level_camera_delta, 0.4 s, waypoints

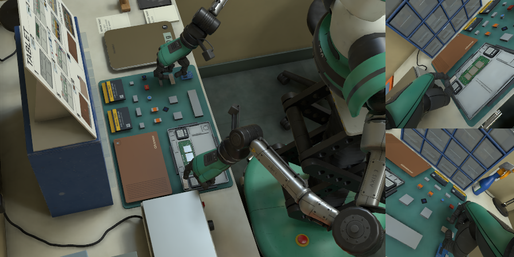R -47 1340 1131, 0 100 -1, -97 0 -24, 6, tips 17 32 107, 18 62 108, 7 43 74, -10 40 66, -22 39 60. L 61 1323 776, 14 99 1, 99 -14 6, 0, tips 32 -78 94, 29 -110 121, 5 -41 64, -10 -38 59, -22 -37 55. Base. Camera 1370, 1 82 58, 100 -1 0

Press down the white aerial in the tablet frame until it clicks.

R499503510500500500501t500500500i500500500m500500500r500501499l501500500 L500501500t500500500m500500500r500501500l501500500 B500500500
